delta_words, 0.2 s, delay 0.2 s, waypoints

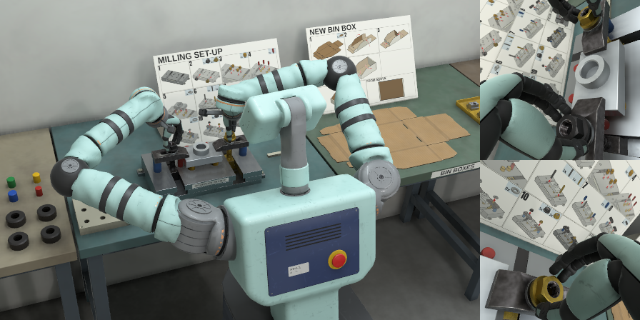R 12 1000 1464, 1 100 0, 13 0 99, 32, tips 11 16 104, 20 60 105, 6 61 105. L -152 1001 1402, 0 100 -1, -46 -1 -89, 32, tips 15 -16 105, 20 -59 105, 5 -62 105. Base. Camera 1135, 2 60 80, 100 -4 0

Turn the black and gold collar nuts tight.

R left 1 down 1 ccw 49 close 5t502504500i500499500m500497500 L away 1 ccw 49 close 5t497495500i500502500m500503500 B500500500
